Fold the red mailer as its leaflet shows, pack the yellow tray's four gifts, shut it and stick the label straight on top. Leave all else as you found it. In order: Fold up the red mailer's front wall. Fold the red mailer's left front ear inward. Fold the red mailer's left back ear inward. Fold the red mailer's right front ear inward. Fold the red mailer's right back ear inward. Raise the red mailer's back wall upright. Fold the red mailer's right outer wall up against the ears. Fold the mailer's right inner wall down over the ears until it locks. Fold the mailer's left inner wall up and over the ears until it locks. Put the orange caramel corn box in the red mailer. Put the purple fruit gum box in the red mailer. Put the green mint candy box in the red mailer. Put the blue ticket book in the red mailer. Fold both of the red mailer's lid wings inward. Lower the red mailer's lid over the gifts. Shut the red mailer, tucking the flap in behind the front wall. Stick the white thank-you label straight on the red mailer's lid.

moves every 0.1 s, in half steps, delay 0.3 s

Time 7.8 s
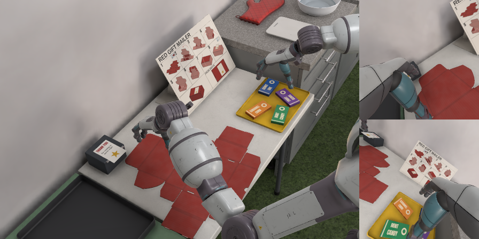C544 R572785599501600500416501555117t521489653i530627654m506627654e706726588 L453790524500600499580499440117t522511653i530373654m506373654e525768410

R411528464497488496500t500510500i500490500m500489500 L502528441495508495500t500490500i500510500m500511500
R409528464497486496500t500510500i500490500m500490500 L502530441495508495500t500490500i500510500m500510500
R409526464499486496500t500506500i500490500m500490500 L502530441497508494500t500494500i500510500m500505500
R409526464500486498500t500504500i500497500m500495500 L503528443497508494500t500496500i500503500m500505500
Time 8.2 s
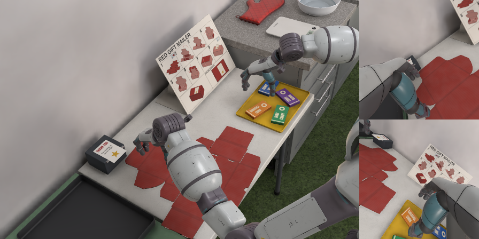C544 R556790593504600499413504548093t522501653i530615655m506615654e692738586 L453795515503600497577496437092t522498653i530385655m506385654e525769403

R411526464500488498500t500504500i500496500m500496500e409528487 L501528443497508494500t500496500i500504500m500505500
R411526464499488496500t500504500 L501528447495508495500
R411526464499488496500i500498500 L502532453495508495500t500497500m500501500
R411528464498486498500t500512499i500492499m500495499 L501536459497508494500t500487499i500508499m500504499
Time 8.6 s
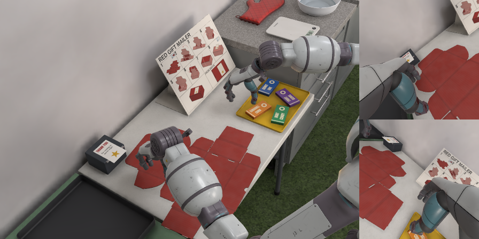C544 R538796586507600498409508540072t522510653i530603655m506603654e672747584 L453801503506600494573492432073t522490653i530397655m506394654e526769392

R411528466498486498500t500501500i500499500m500499500 L501540469t499500500i500501500m500501500
R414526468500488498500i500502500m500501500 L500540478500502498500t500502500i500498500
R420528469500488498500 L502540488
R431536473500488498500 L499538492m500499500
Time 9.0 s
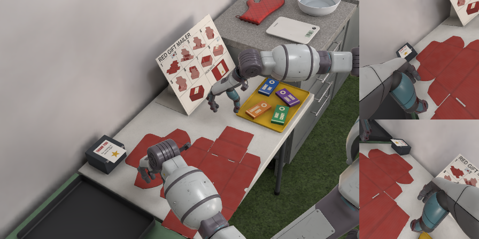C544 R520801579511599497406511531063t522516653i530599655m506600654e653752580 L454807493509599491569487429063t522484653i530401655m506399654e527769384

R450546480500492498500 L501536496
R467554487 L500534500
R487556494 L502528502
R496552499 L500526500
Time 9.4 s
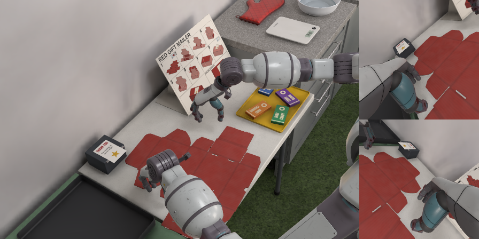C544 R504808573513599497404514523065t521515653i530601655m506601654e636754575 L454815490509599490568486428065t522485653i530399655m506399654e529770382

R500544502 L500522500
R500538500 L500520500
R500530498 L500518500
R500526498 L502520498
